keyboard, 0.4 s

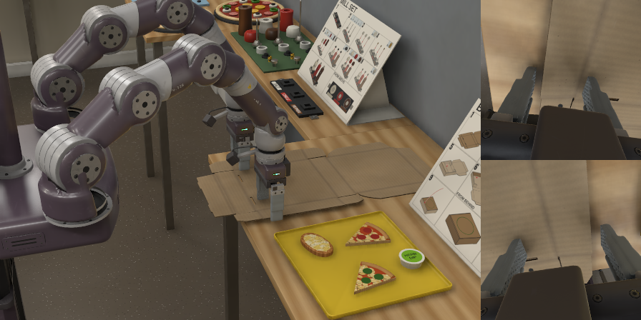R 62 936 1458, 0 100 -4, 28 -4 -96, 94. L -7 940 1686, 1 100 -8, 28 -8 -96, 60. Base. Camera 1896, 0 49 87, 100 1 0

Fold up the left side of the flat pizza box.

R> a1 f10 w1 k1 L> d2 r2 s11 x1
